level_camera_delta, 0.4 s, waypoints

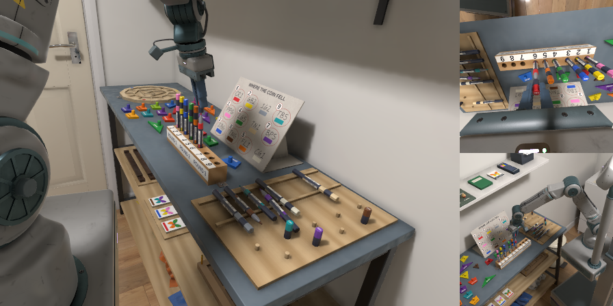R -60 213 744, 18 98 11, -50 0 87, 13. Base. Camera 391, 3 43 90, 100 -7 0

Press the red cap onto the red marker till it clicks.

R499526500500500500488 B500500500
